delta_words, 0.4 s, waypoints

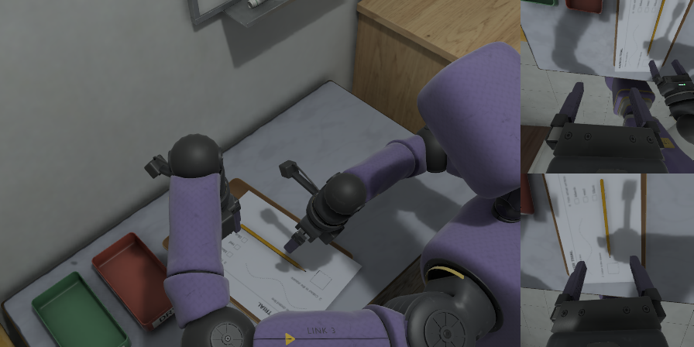R 29 856 563, -35 92 20, 65 8 75, 65. L -107 693 451, 0 100 0, 75 0 66, 68. Camera 972, -4 77 64, 100 6 0

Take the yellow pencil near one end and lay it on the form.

R right 9 up 25 near 2 tipaway 1 tipleft 4 open 3 L right 0 tipaway 0
